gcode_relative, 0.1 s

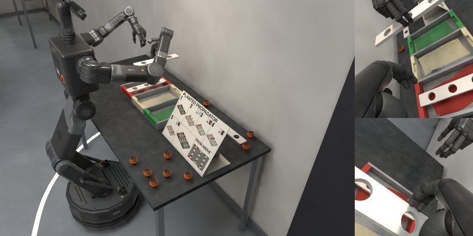R 513 16 326, 0 0 -100, 0 100 0, 49, tips 15 15 125, 24 78 125, 6 78 125, -10 43 56, -22 42 51. L 523 296 333, -1 0 -100, -20 98 0, 72, tips 15 -3 124, 24 -90 126, 6 -90 125, -10 -40 66, -21 -39 60. Base. Camera -346 -1575 1157, 44 68 -59, 84 -54 1

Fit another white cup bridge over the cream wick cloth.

T1 G91 G1 X0.6 Y-0.3 Z-8.9 A0.0 B0.0 C0.0 S33.6
T2 G91 G1 X0.0 Y0.0 Z0.0 A0.0 B0.0 C0.0 S71.7
